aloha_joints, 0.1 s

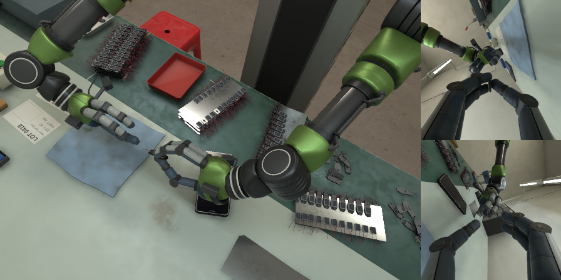R joints 21 14 45 43 -94 -119, 434 -138 121, -4 100 5, 20 -4 98, 36, tips 0 -27 145, 12 26 146, -12 26 146. L joints -12 -7 73 60 -41 -123, 432 -50 115, 15 -99 -6, 48 12 -87, 0, tips 0 8 145, 12 -6 146, -12 -8 146. Torso joints 747. Camera 637 151 621, -49 -25 -84, -56 82 9
[-0.205, -0.125, 1.280, 1.053, -0.723, -2.148, 0.00, 0.000, 0.008, 0.145, 0.012, -0.006, 0.146, -0.012, -0.008, 0.146, 0.363, 0.243, 0.794, 0.756, -1.644, -2.078, 0.29, 0.000, -0.027, 0.145, 0.012, 0.026, 0.146, -0.012, 0.026, 0.146, 0.747]

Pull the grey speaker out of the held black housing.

[-0.175, -0.089, 1.224, 1.065, -0.786, -2.109, 0.00, 0.000, 0.003, 0.142, 0.012, -0.002, 0.144, -0.012, -0.004, 0.144, 0.337, 0.193, 0.909, 0.718, -1.652, -1.955, 0.29, 0.000, -0.027, 0.145, 0.012, 0.026, 0.146, -0.012, 0.026, 0.146, 0.747]
